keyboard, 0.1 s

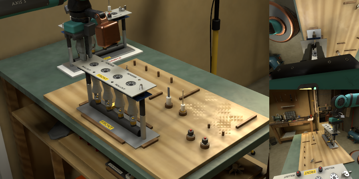R -181 551 1237, 0 100 0, 67 0 74, 16. Camera 1608, -2 48 87, 100 5 0

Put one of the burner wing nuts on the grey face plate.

> w1 q12 z30
